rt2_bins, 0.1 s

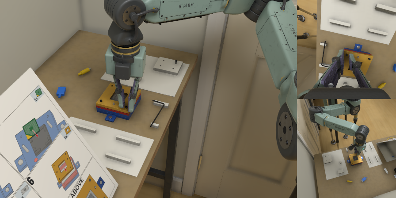R 600 -171 48, 0 0 -100, 100 -3 0, 13. Base. Camera 494 461 594, 6 -76 -64, -99 -10 3

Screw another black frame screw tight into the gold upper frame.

0 129 128 128 128 128 170 227 128 128 128
